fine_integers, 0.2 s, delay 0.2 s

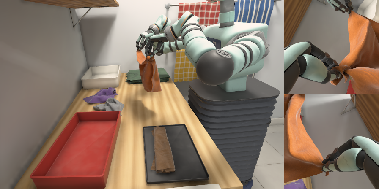R 478 -95 1101, 50 3 -87, 63 67 39, 0, tips 13 34 106, 19 43 106, 2 41 106. L 446 94 1101, 48 1 -88, -68 63 -36, 0, tips 12 -32 105, 19 -42 105, 5 -41 106. Base. Camera 522 838 1258, -4 -90 -43, -100 7 -5
47820,-9460,110079,10678,24317,3197,0,1307,3427,10589,1888,4316,10582,224,4116,10647,44632,9435,110133,-11476,24117,-2744,0,1237,-3209,10482,1877,-4150,10495,517,-4093,10552,0,0,0

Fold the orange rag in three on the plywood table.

45837,-7726,113735,12242,22791,3850,0,1615,6835,8945,1491,2254,9494,472,2964,9940,45621,13219,113747,-10068,23728,-3022,0,1587,-6102,9044,1562,-2499,9594,415,-3078,10046,3,-4,0
